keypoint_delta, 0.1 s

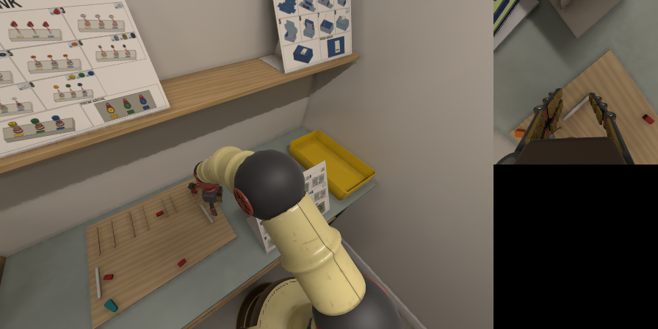R -146 796 396, 1 100 0, -8 0 -100, 58. Base. Camera 904, 0 77 64, 100 0 0

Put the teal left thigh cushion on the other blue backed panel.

R454500455486500500509500500 B500500500
